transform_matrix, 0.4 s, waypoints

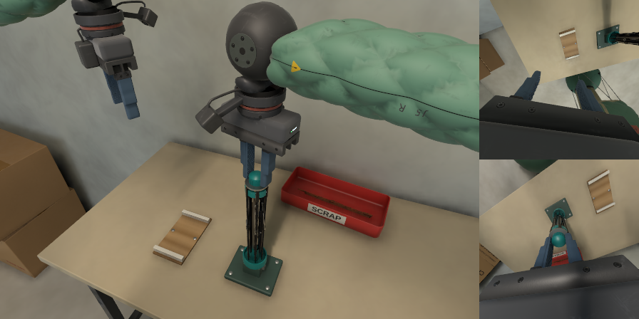R 602 60 1025, 0 0 -100, 7 100 0, 25. L 561 323 1102, 0 0 -100, -32 -95 0, 70. Camera 295 -122 1322, 65 46 -60, 57 -82 -2
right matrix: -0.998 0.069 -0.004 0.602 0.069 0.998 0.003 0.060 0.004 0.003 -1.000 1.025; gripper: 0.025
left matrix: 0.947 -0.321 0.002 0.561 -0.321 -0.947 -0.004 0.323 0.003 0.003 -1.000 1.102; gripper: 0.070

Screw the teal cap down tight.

right matrix: -0.612 0.791 -0.003 0.601 0.791 0.612 0.004 0.061 0.005 0.001 -1.000 1.024; gripper: 0.000
left matrix: 0.947 -0.321 0.001 0.561 -0.321 -0.947 -0.003 0.323 0.002 0.002 -1.000 1.101
